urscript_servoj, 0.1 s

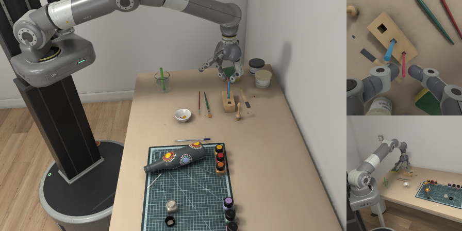R joints -40 68 18 50 -40 76 -148, 555 548 124, 0 0 -100, -100 -5 0, 12, tips 0 -20 176, 30 124 157, 0 16 178, -30 124 157. Torso joints 794. Camera 1246 -362 893, -59 49 -65, 70 71 -9
servoj([-0.7037, 1.1855, 0.3150, 0.8783, -0.6973, 1.3217, -2.5873])
rq_move(234)
set_thumb([0.000, -0.020, 0.176])
set_index([0.030, 0.124, 0.157])
set_middle([0.000, 0.016, 0.178])
set_ring([-0.030, 0.124, 0.157])
set_torso([0.794])

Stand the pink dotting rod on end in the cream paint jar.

rq_move(251)
set_thumb([0.000, -0.015, 0.176])
set_middle([0.000, 0.010, 0.178])
